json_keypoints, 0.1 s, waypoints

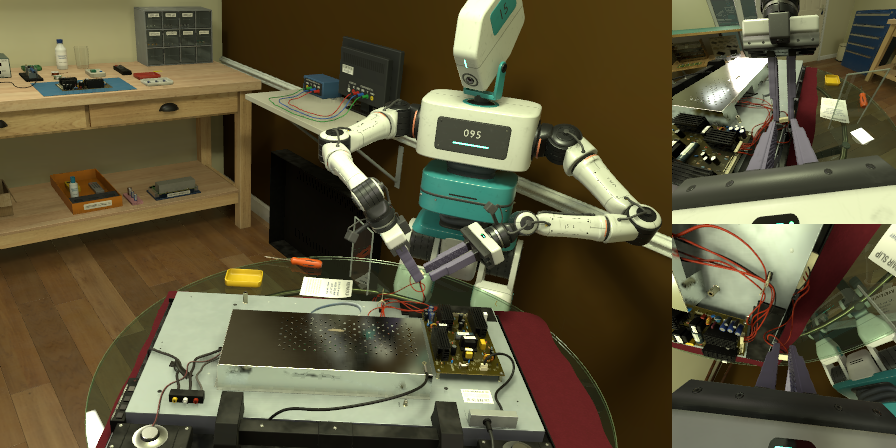R 510 -37 143, -31 46 -83, -84 -54 1, 17. L 486 -3 148, 51 -73 -46, -79 -61 9, 26. Base. Camera 1865 216 888, -86 -30 -42, -36 93 6
{"right": {"points": [547.0, -92.4, 243.1, 525.4, -27.0, 143.1, 494.3, -47.0, 143.6]}, "left": {"points": [425.4, 84.5, 203.3, 468.3, -16.5, 149.6, 504.3, 11.3, 145.4]}, "base": [0.0, 0.0, 0.000]}

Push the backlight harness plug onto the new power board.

{"right": {"points": [546.7, -92.3, 243.8, 521.8, -29.4, 143.6, 497.5, -45.2, 143.9]}, "left": {"points": [430.1, 77.2, 197.6, 472.9, -24.0, 144.4, 508.9, 3.8, 140.0]}}
